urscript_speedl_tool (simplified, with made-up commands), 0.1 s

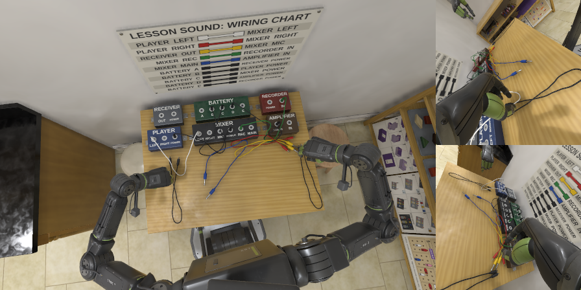R 326 888 146, -2 100 0, -90 -2 44, 5, tips 15 32 124, 16 61 125, 7 44 74, -10 40 66, -22 39 60. L -224 1018 66, -3 99 11, -98 -1 -18, 7, tips 15 -31 124, 16 -62 125, 6 -44 74, -10 -40 66, -22 -39 60. Base. Camera 1965, 0 98 21, 100 0 0

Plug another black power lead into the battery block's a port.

right: speedl(in_tool([0.000, 0.000, 0.000, 0.00, 0.00, 0.00]), a=5)
right: rq_move(240)
right: set_thumb([0.000, 0.000, 0.000])
right: set_index([0.000, 0.000, 0.000])
right: set_middle([0.000, 0.000, 0.000])
right: set_ring([0.000, 0.000, 0.000])
right: set_little([0.000, 0.000, 0.000])
left: speedl(in_tool([0.071, -0.038, 0.122, 0.11, -0.32, 0.47]), a=5)
left: rq_move(236)
left: set_thumb([0.000, 0.000, 0.000])
left: set_index([0.000, 0.000, 0.000])
left: set_middle([0.000, 0.000, 0.000])
left: set_ring([0.000, 0.000, 0.000])
left: set_little([0.000, 0.000, 0.000])
set_base([0.000, 0.000, 0.00])
